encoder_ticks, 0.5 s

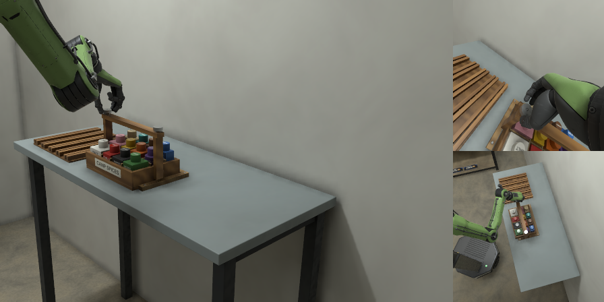R joints 4 30 105 -87 57, 475 -392 181, 0 0 -100, 60 -80 0, 32, tips 15 23 124, 24 70 125, 6 70 125, -10 40 66. Torso joints 923. Base. Camera -1087 -492 557, 93 -18 -32, -17 -98 4
2099,2391,3242,1055,2692,32,15,23,124,24,70,125,6,70,125,-10,40,66,923,0,0,2048

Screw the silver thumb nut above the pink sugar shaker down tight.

2085,2390,3250,1110,2500,32,15,24,124,24,69,125,6,69,125,-10,40,66,923,0,0,2048
